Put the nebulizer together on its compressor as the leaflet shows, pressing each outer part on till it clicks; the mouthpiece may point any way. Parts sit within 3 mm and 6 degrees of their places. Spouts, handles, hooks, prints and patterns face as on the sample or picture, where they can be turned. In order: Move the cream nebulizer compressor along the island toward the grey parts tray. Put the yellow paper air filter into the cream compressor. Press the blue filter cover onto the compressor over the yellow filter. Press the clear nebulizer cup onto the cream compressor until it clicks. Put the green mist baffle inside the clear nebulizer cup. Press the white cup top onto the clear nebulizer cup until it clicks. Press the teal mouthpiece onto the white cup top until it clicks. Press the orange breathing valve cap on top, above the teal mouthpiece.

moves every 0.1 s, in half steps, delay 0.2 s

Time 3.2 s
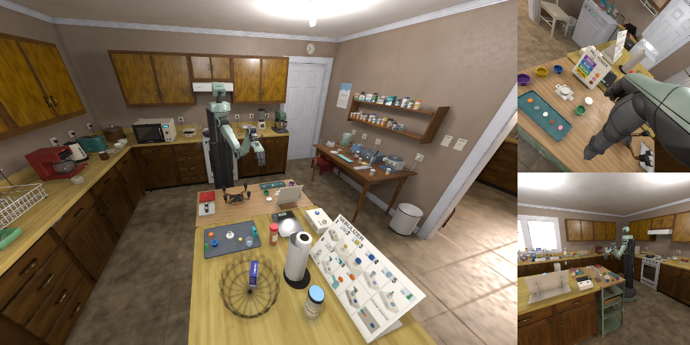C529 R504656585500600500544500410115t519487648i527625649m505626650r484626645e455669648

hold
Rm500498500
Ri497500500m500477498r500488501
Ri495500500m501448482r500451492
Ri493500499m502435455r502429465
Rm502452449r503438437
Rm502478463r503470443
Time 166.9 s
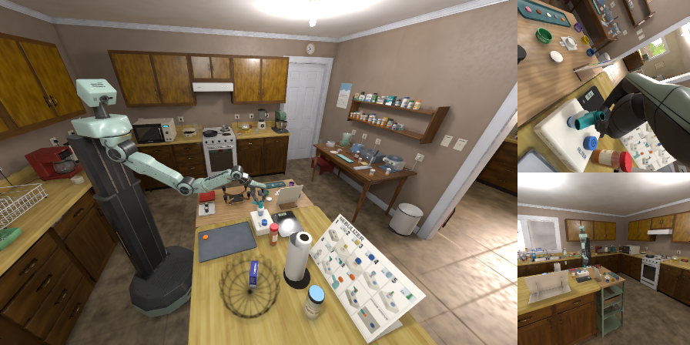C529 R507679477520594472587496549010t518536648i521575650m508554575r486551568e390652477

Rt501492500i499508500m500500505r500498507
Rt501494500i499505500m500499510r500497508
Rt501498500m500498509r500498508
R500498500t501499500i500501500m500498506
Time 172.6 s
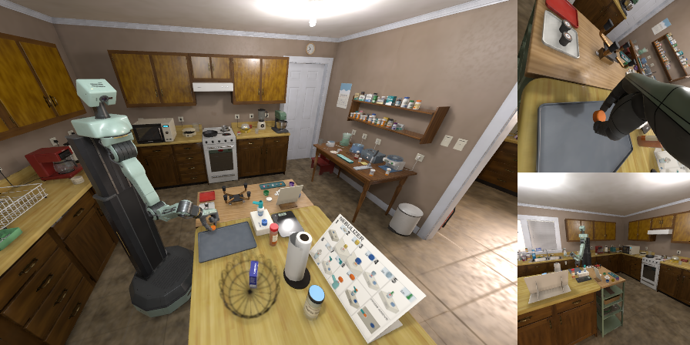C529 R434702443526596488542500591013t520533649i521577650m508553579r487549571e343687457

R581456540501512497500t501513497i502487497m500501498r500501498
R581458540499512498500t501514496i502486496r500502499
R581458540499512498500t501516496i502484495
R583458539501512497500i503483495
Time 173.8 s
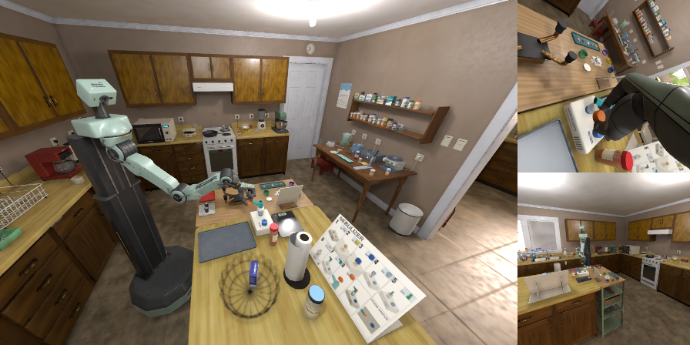C529 R490674470521596481566500575012t520533648i521576650m508554576r486552568e384658466

R570494531499510496500t502516496
R539512519
R512522505501502497500
R501520496
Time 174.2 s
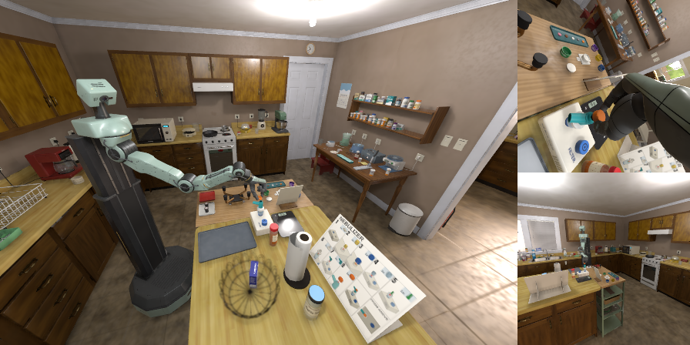C529 R507671478520596479571501570012t520533648i521576650m508554576r486552568e396642472

Rt502511497i501489497r500500499
Rt502506498i500493498
hold
hold
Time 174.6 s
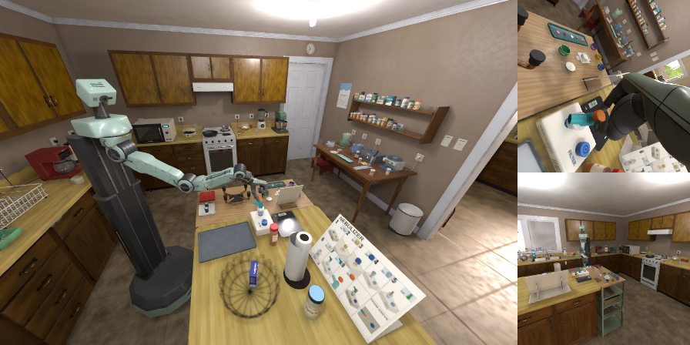C529 R507674477521596479572499570013t521533648i521576650m508554576r487552567e395643471

Ri501494498
hold
hold
R500504500
R500508500t500507499
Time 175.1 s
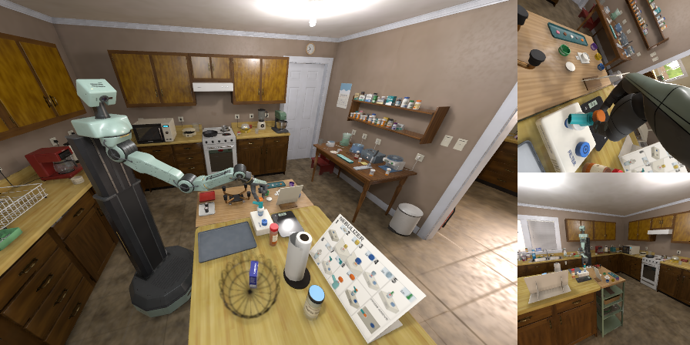C529 R507674477521596479572499570014t521532648i521577650m508554576r487552567e395643471

R502514499
R501516497502500499500
R499512498
R500508500
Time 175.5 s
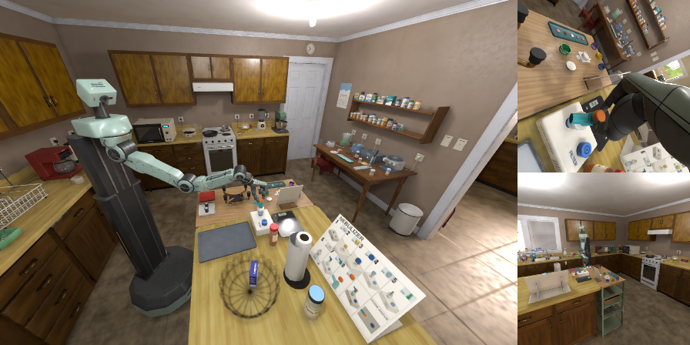C529 R507676477521596480572499570014t521532648i521577650m508554576r487552567e395644471

R500504500
hold
hold
R500500500t499509498i501491498r500500501
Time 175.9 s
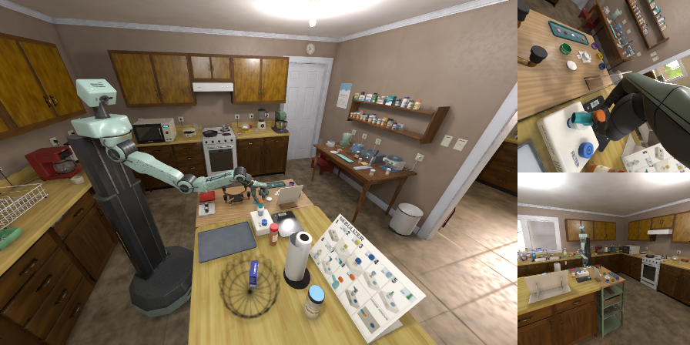C529 R507678477521596480572499570014t521532648i521577650m508554576r487552567e394645471

R500502500t500516496i502485496m500500501
R500506500t501519495i503482495
R500508500t501519495i503481494
R500512500m500500499
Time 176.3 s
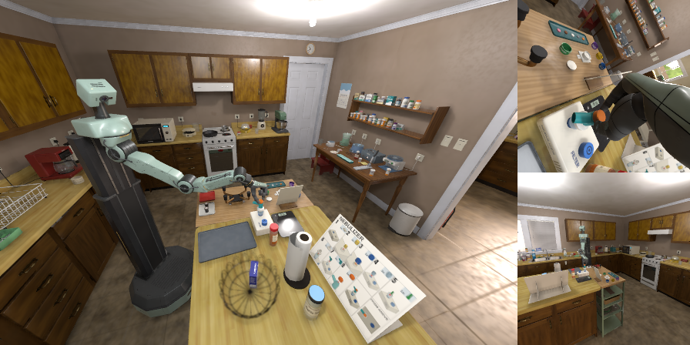C529 R507678477521596480572499570012t520533648i521576650m508554576r487552568e394645471

R500518500t502524493i504477492
R500522500t504528491i505473490
R500526500t505532489i506469488
R500532500t506536486i506466485
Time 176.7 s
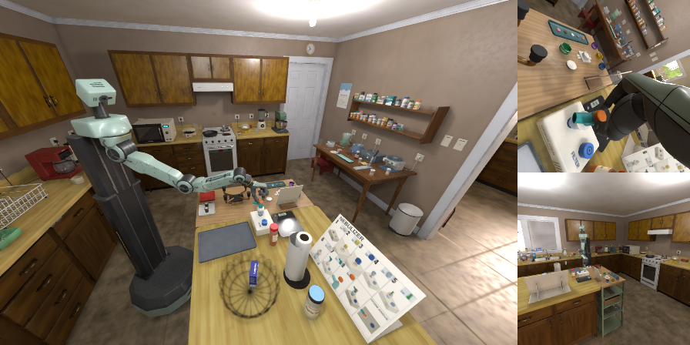C529 R507679477522596480572498570012t518534648i521576650m508554576r486552568e394645471

R500534500t507540484i507462483
R500534500t507540483i508460480
hold
R502532499
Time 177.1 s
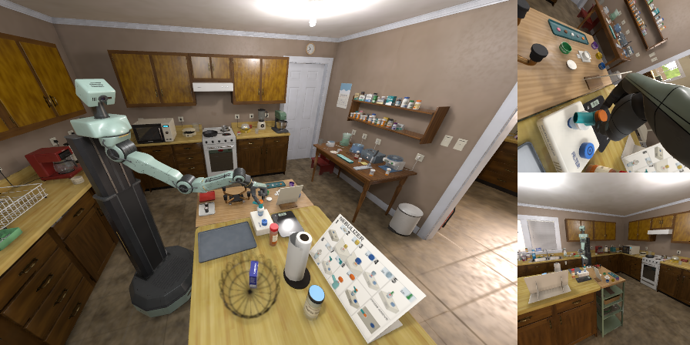C529 R507679477523595480572498570011t517534648i521575650m508554575r486552568e394646471

hold
Rt507538485i507463483
R502522499t507533488i506467486r500500499
R502512499t506530490i505470488
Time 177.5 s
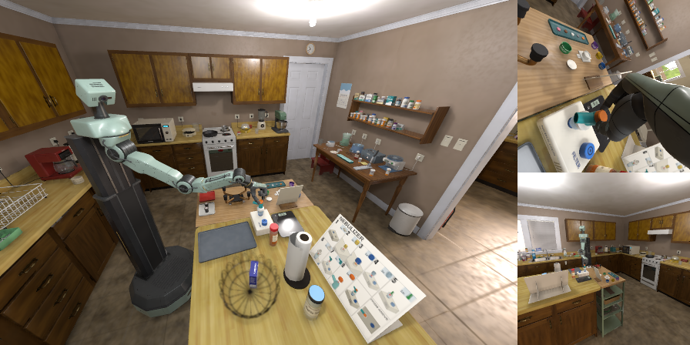C529 R507679477523595480572498570011t516534648i521575649m508554575r486552568e394646471

R502502499t507528491i505473489
R502496499t506526492i504474490
R500496500t505525493i501475491
Rt505524493i502477492
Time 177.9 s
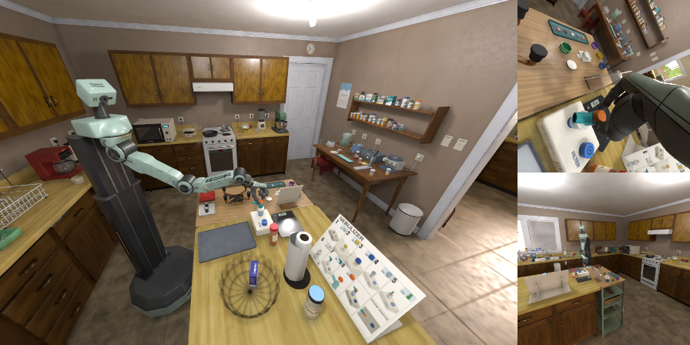C529 R507679477521596480572499570012t517533648i523575650m508554575r487552567e394645471

Rt504518496i500483495
Rt503510498i498491497
Rt502508498i499493498
Rt501503499i501498499
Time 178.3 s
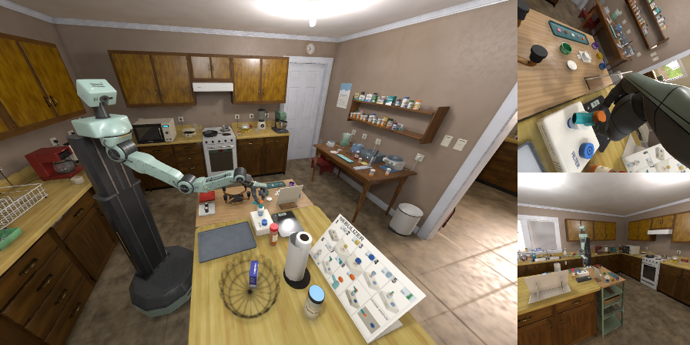C529 R507679477521596480572498570013t517532648i522574650m508554575r487552567e394645471

R499500498t500501500i502500500
Rt500501500
Rt499500500i501500500
Rt500499500i501500500
Rt500497500i501502500
Rt501494500i499508500m500499504r500498504
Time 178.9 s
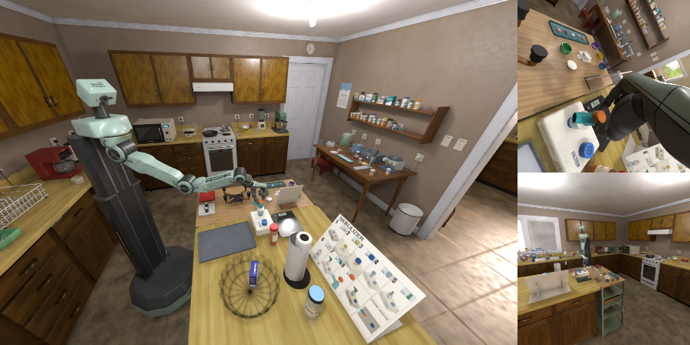C529 R507678477521596480572499570016t517530649i523577650m508554575r487552567e394645471

Rt502494500i498511500m500499507r500497507
Rt502497500i497508500m500501508r500497509
Ri497503500m500500507r500499507
Rm500500507r500500506
R500490500
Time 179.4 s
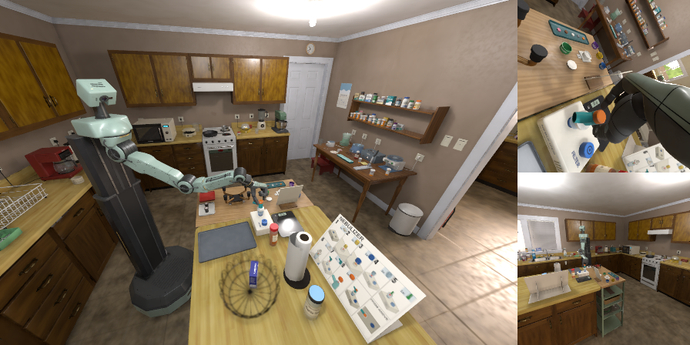C529 R507679477521596480572499570026t519525649i521587650m508553583r487548575e394645471

R498478501t501499500i500501500
R488462502t501496500i500504500m500500502
R473450502t501499500i500501500
R457450503t500497500i500503500
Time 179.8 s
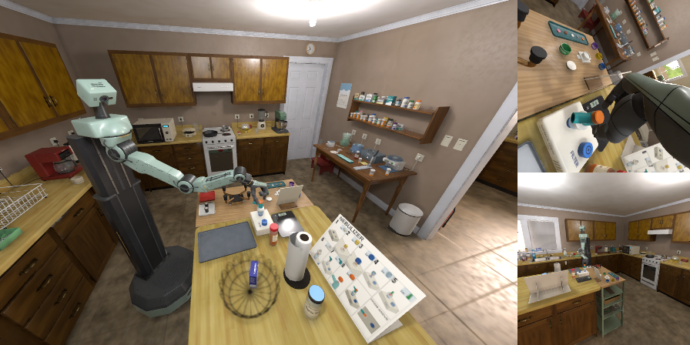C529 R507675477521596480572499570026t519525649i520588650m508553588r487549579e394645471

R440460504t500494500i500506500
R432468504t500491500i500509500
R430472503t500489500i500511500
R434476502t500489500i500511500
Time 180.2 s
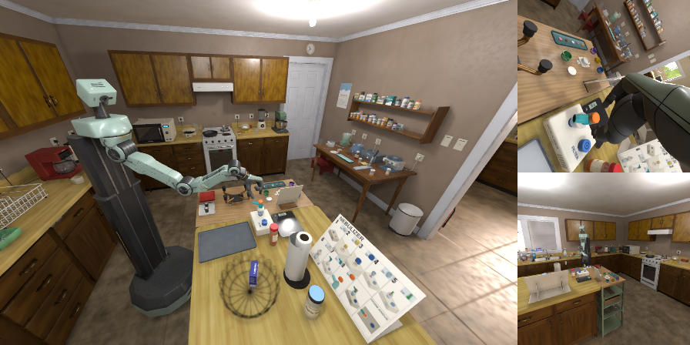C529 R498666478522596480572498570031t520521649i520591650m508553590r487549579e391650471

R440478504t500492500
R455484503
R471492503
R487496500
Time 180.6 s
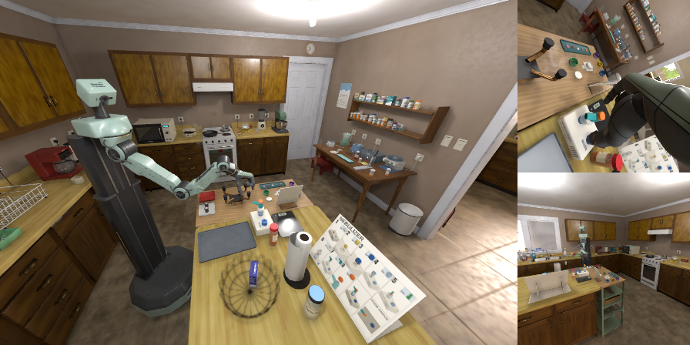C529 R482659479522595480572498570052t520508649i520605650m508553590r487549579e385659472

hold
hold
hold
hold
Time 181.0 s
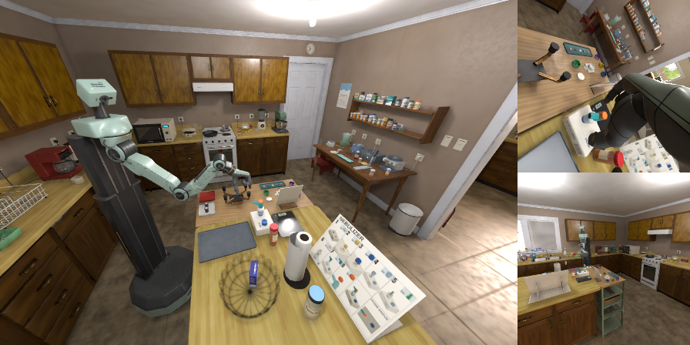C529 R480659479521596480572498570053t520507649i520605650m508553590r487549579e384659472

hold
hold
hold
hold
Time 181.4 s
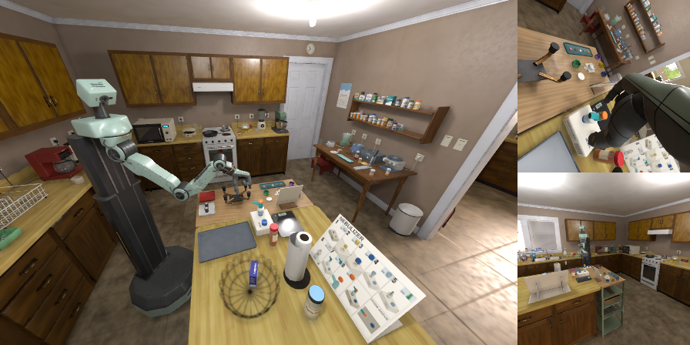C529 R480659479521596480572499570053t520507649i520605650m508553590r487549579e385659472

hold
hold
hold
hold
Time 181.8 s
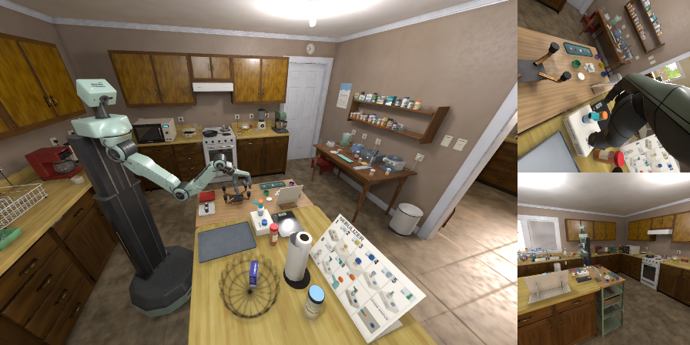C529 R480659479521596480572499570053t520507649i520605650m508553590r487549579e385659472

done
